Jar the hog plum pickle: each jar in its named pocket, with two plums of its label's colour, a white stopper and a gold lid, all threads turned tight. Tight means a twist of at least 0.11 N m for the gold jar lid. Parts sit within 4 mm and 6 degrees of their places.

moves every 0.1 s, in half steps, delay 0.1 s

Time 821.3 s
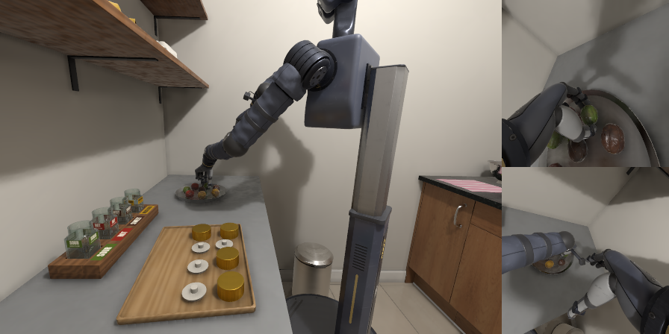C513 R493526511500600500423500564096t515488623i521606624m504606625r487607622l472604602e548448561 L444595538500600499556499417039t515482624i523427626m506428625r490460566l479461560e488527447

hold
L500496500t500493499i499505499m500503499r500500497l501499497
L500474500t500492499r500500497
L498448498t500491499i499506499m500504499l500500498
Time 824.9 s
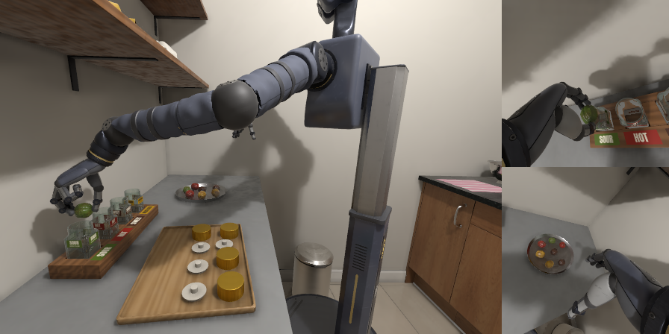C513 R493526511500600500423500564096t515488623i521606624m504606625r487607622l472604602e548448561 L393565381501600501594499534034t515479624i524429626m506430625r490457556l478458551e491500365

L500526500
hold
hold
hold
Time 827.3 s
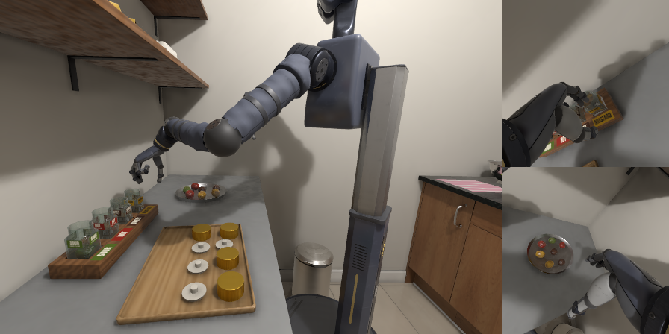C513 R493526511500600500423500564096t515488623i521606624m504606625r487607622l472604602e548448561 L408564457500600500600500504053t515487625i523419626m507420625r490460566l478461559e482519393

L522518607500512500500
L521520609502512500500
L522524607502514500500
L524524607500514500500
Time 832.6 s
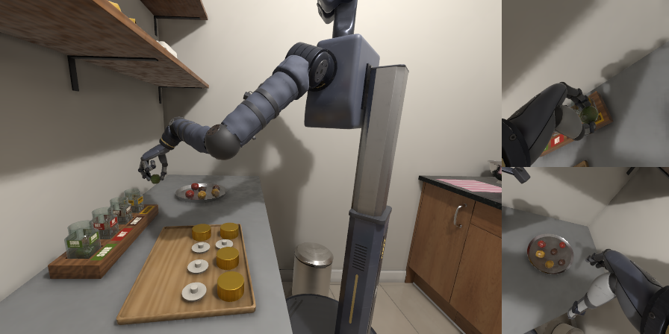C513 R493526511500600500423500564096t515488623i521606624m504606625r487607622l472604602e548448561 L408562454500600500600500509030t515477624i524432626m506432625r490457556l478458551e483518392

L478486393500488500500
L479488391500488500500
L479490391500488500500
L479490391498488500500
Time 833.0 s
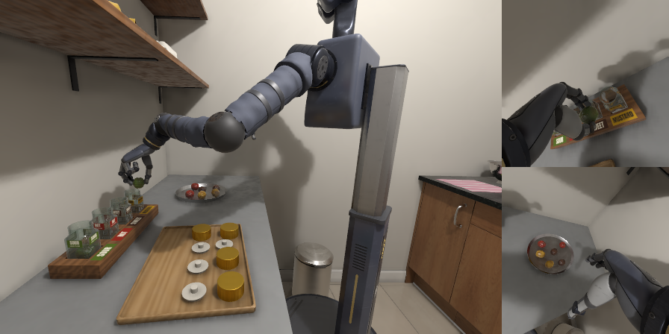C513 R493526511500600500423500564096t515488623i521606624m504606625r487607622l472604602e548448561 L403559431500600500598500518030t515477624i524432626m506432625r490457556l478458551e486511378

L479492391498488500500e511454447
L479496391500488500500
L479498391500488500500
L479502391500488500500
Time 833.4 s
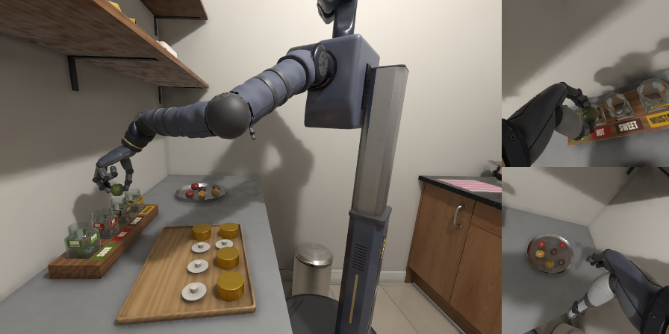C513 R493526511500600500423500564096t515488623i521606624m504606625r487607622l472604602e548448561 L398558407500600500596500526030t515477624i524432626m506432625r490457556l478458551e489501368

L478508393500488500500
L479516397498490500500
L484526413
L488536432
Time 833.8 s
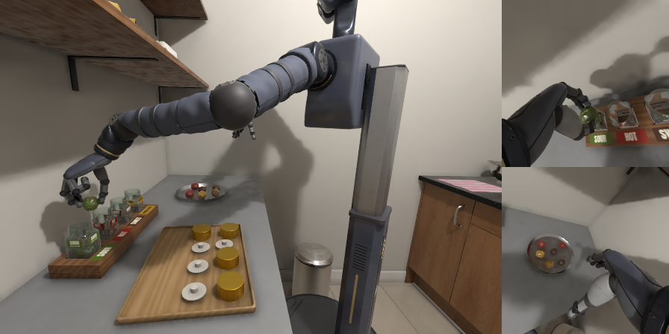C513 R493526511500600500423500564096t515488623i521606624m504606625r487607622l472604602e548448561 L394562385500600500594500533030t515477624i524432626m506432625r490457556l478458551e491498364

L492544461
L499544487
L500526500
hold
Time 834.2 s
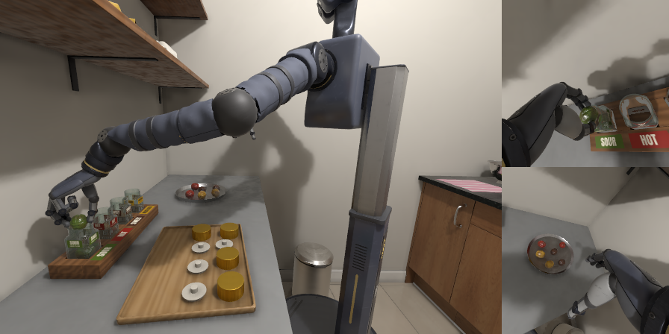C513 R493526511500600500423500564096t515488623i521606624m504606625r487607622l472604602e548448561 L393569380500600500594500533030t515478624i524432625m506432625r490457556l478458551e491502366

Lm501504499
hold
Lt500490498i499505499m500503499
L502502502t500497500i500502500m499501500
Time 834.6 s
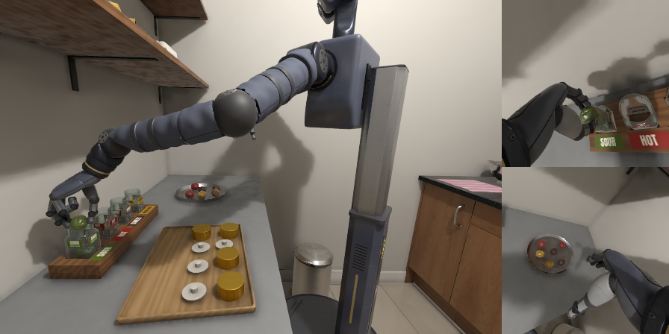C513 R493526511500600500423500564096t515488623i521606624m504606625r487607622l472604602e548448561 L393569380500600500594500533030t515478624i524432625m507432625r490457556l478458551e491502366

Lt500501500i500499500m499500500
Lt500502500i500498500m500498500
L500498500t500503500i500496500m500497500
L503474507t500504500i500495500m500495500
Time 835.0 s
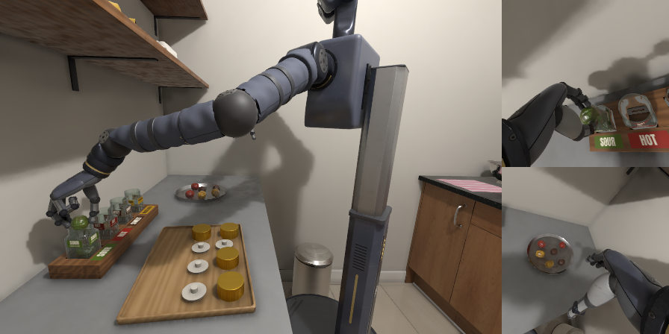C513 R493526511500600500423500564096t515488623i521606624m504606625r487607622l472604602e548448561 L393569381500600499594500533035t515480624i524430625m506430625r490457556l478458551e491502366

L506450520t500508500i500488500m500489500r500502504l500501504
L515448554t500506500l500501503e499474487
L526462588i500494500r500502507l501502506e494492501
L530480605i500498500l500500503e493512513
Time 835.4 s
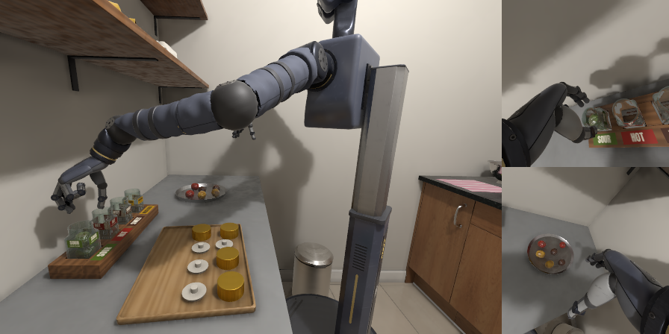C513 R493526511500600500423500564096t515488623i521606624m504606625r487607622l472604602e548448561 L396560391500600499594500533052t515487624i524419625m506420625r490459560l478460554e491498364

L530492609l500500503e489526524
L530500609502500500500r500500502l500500502
L530504609r500500502
L532508609
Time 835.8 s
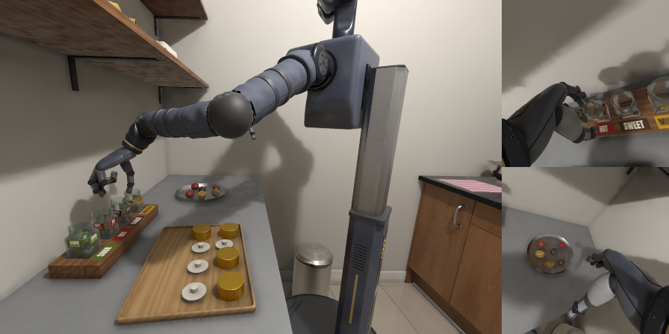C513 R493526511500600500423500564096t515488623i521606624m504606625r487607622l472604602e548448561 L402560415500600500594500533053t515487624i524419625m506419625r490459564l478460558e489506371

L532508609r500500502l501500501
L532510609
L530514607
L530516607l500501501
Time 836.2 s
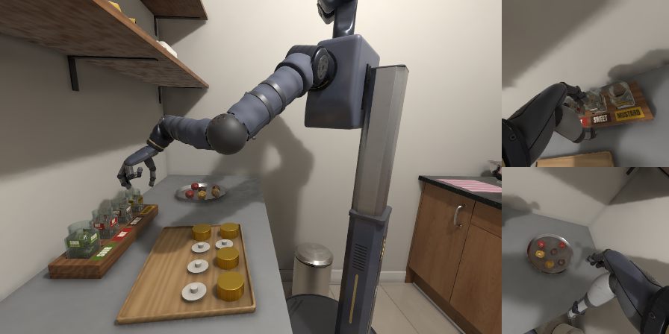C513 R493526511500600500423500564096t515488623i521606624m504606625r487607622l472604602e548448561 L409562438499600500594501533053t515487624i524419625m506419625r490459566l479460559e486516384

L530518607
L532520605e491532580
L532522605e493528580
L530522605e496528585
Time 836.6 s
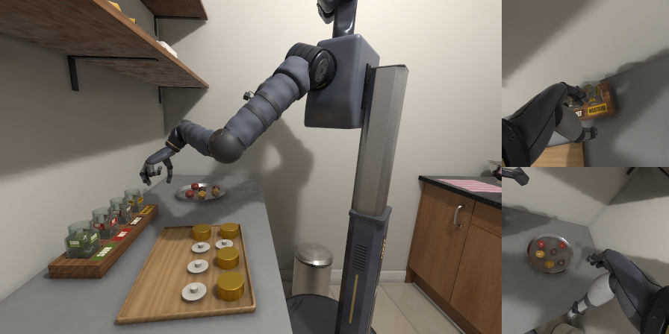C513 R493526511500600500423500564096t515488623i521606624m504606625r487607622l472604602e548448561 L416566461500600500594500533053t515487624i524419625m506419625r490459566l479461560e484524401

L530526605e499526588
L530528605e503520589
L530530605e507516590
L529534602
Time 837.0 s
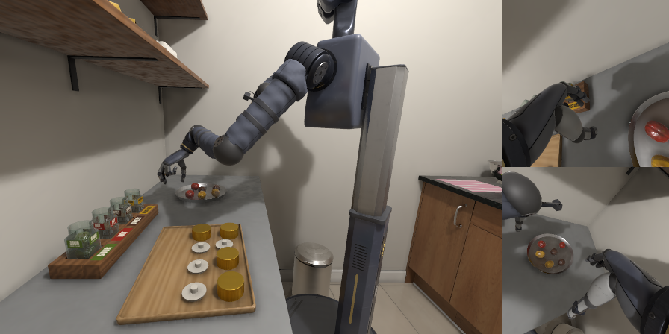C513 R493526511500600500423500564096t515488623i521606624m504606625r487607622l472604602e548448561 L422572484500600500594500533053t515487624i524419625m506419625r490459566l479461560e485529421

L528538598
L526540586500500500500
L522542570
L514542548
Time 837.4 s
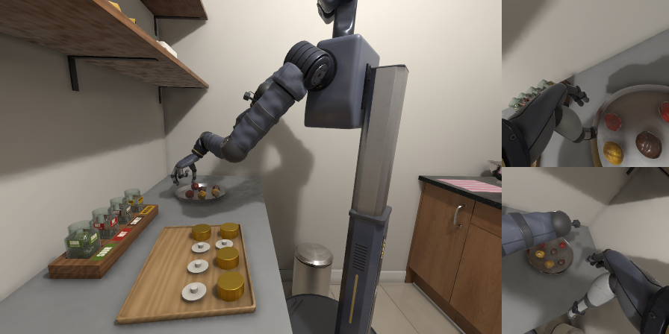C513 R493526511500600500423500564096t515488623i521606624m504606625r487607622l472604602e548448561 L428581503500600500594500533053t515487624i524419625m506419625r490459566l479461560e488530438

L508536528
L504522511
hold
hold
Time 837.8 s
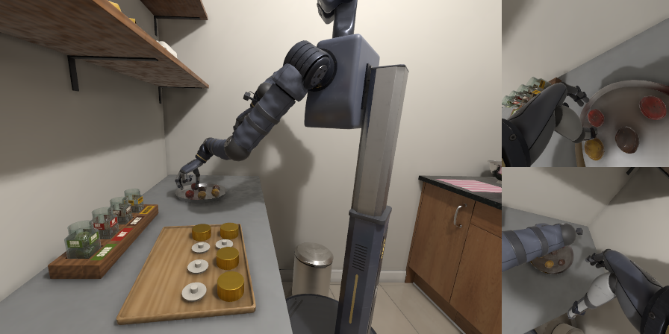C513 R493526511500600500423500564096t515488623i521606624m504606625r487607622l472604602e548448561 L429586506500600500594500533053t515487624i524419625m506419625r490459566l479461560e490530443

hold
L500506500
L500512500
hold
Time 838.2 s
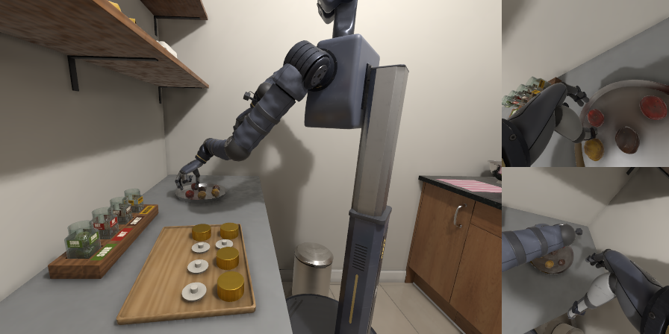C513 R493526511500600500423500564096t515488623i521606624m504606625r487607622l472604602e548448561 L429587506500600500594500533053t515487624i524419625m506419625r490459566l479461560e490530443

L500502498
hold
hold
L500520500t500496500i500504500m500504500
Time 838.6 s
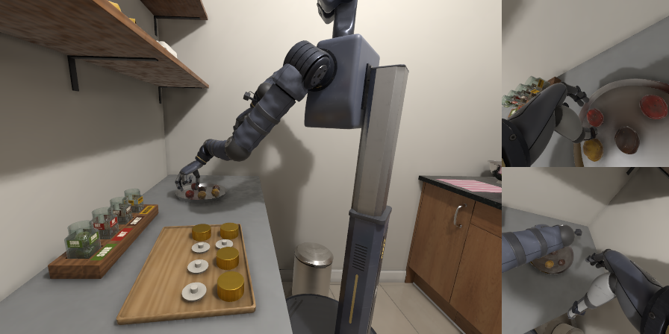C513 R493526511500600500423500564096t515488623i521606624m504606625r487607622l472604602e548448561 L429588506500600500594500533053t515487624i524419625m506419625r490459566l479461560e490530443

L500538500t500495500i500505500m500505500
L502534502t500495500i500505500m500505500
L502520502t500496500i500505500m500505500
L500508500t500496500i500505500m500505500
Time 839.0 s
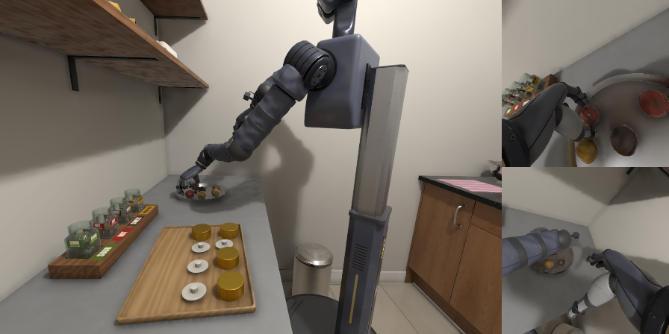C513 R493526511500600500423500564096t515488623i521606624m504606625r487607622l472604602e548448561 L429594507500600500594500533043t515482624i524425626m506425625r490459566l479461560e491531445

Lt500496500i500505500m500505500
Lt500499500i500505500m500505500
Lt500498500i500501500m500501500
Lt501492499i500503499m500502499r500500499l500499499
Lt501486497i499504498m500504498r500500497l501500497
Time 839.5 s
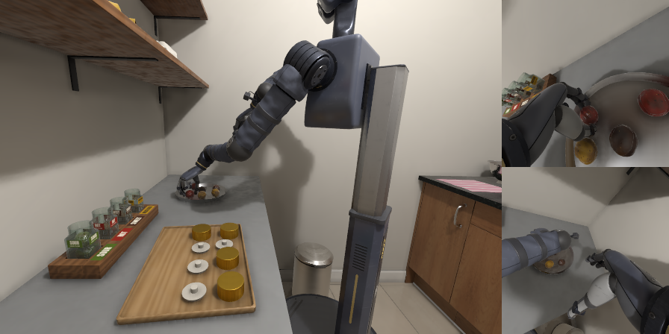C513 R493526511500600500423500564096t515488623i521606624m504606625r487607622l472604602e548448561 L429594506500600500594500533038t515481625i524428626m506428626r490459566l479461560e491531445

Lt501486497i499505499m500505498
Lt501486497i499507499m500507498r500500497l501500497
L500496500t500488498r499500497l501500497
L500478498i500508499
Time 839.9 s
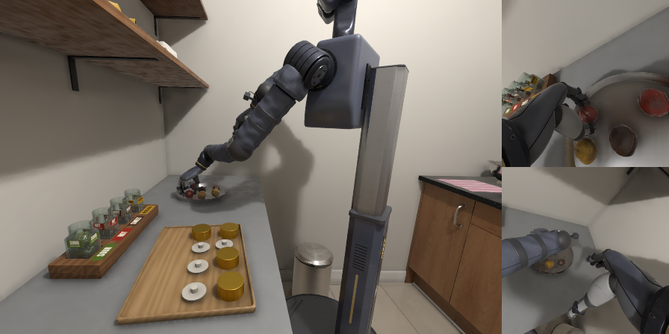C513 R493526511500600500423500564096t515488623i521606624m504606625r487607622l472604602e548448561 L429594506500600500594500533034t515478624i523429625m506429625r490460562l479461556e491531445

L497454493r500500497l500500498e486496481
L493434478e479494463
L486424460i499506499r500499497l500500498e476494450
L481428438
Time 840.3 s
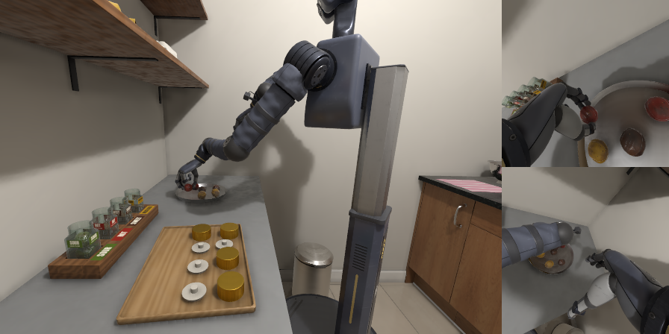C513 R493526511500600500423500564096t515488623i521606624m504606625r487607622l472604602e548448561 L427581502499600500594501533034t515479624i524430626m506430625r490460559l479461554e488530437

L475436425
L471446416r500499498l500499499
L470454412
L469462409
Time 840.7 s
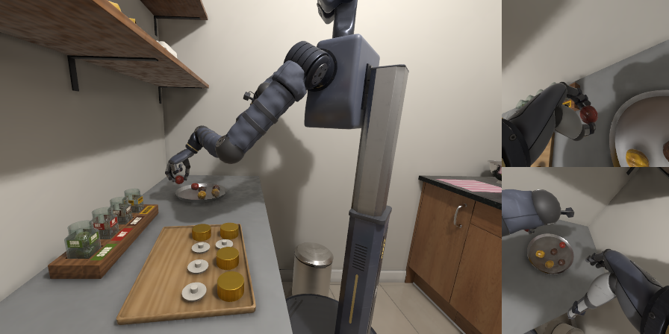C513 R493526511500600500423500564096t515488623i521606624m504606625r487607622l472604602e548448561 L421569484500600500594500533034t515479624i524430626m506430625r490458557l479460552e484528421

L467468407
L467474405r499499499l500499499e490476422
L467478405e492472423
L466480403
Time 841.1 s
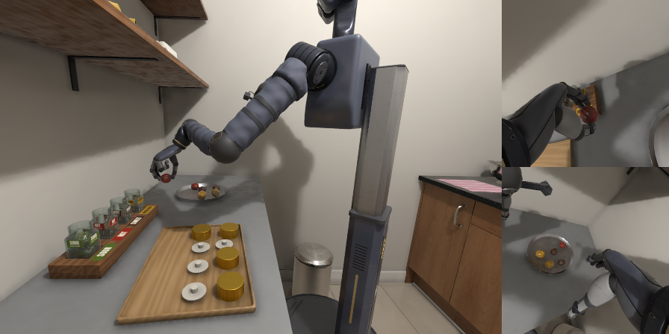C513 R493526511500600500423500564096t515488623i521606624m504606625r487607622l472604602e548448561 L414563464500600500594500533034t515479624i524430626m506430625r490458556l478459551e482524405

L466484403
L466486403
L468488403
L466492403
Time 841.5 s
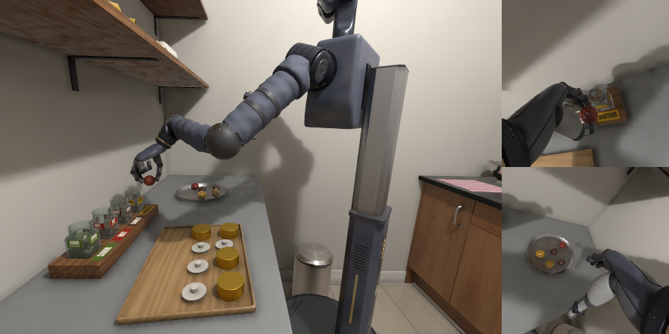C513 R493526511500600500423500564096t515488623i521606624m504606625r487607622l472604602e548448561 L407560443500600500594500533034t515479624i524430626m506430625r490457556l478459551e483517390

L466496403e507462440
L466498401
L466500401
L468506403
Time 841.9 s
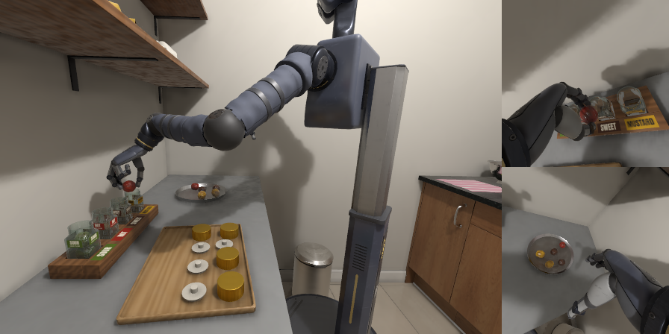C513 R493526511500600500423500564096t515488623i521606624m504606625r487607622l472604602e548448561 L399560421500600500594500533034t515479624i524430626m506430625r490457556l478459551e485510378

L469512409
L474522423
L479530438
L489538465
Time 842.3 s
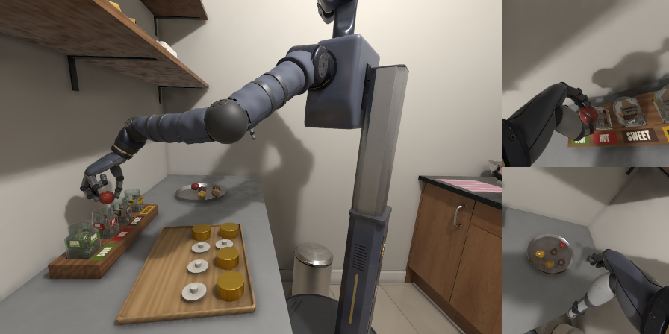C513 R493526511500600500423500564096t515488623i521606624m504606625r487607622l472604602e548448561 L393565404500600500594500533034t515479624i524430626m506430625r490457556l478459551e487506373

L496536489
L502524500
hold
Lt502488498r500499500l500499500
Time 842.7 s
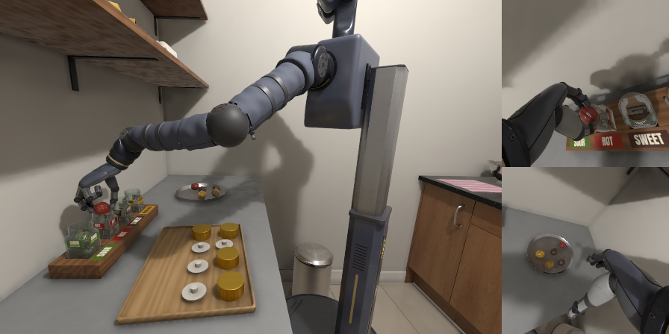C513 R493526511500600500423500564096t515488623i521606624m504606625r487607622l472604602e548448561 L393570403500600500594500533034t515479624i524430626m506430625r490457556l478459551e488508374

hold
hold
hold
L499502504t500494499i500503499m500503499
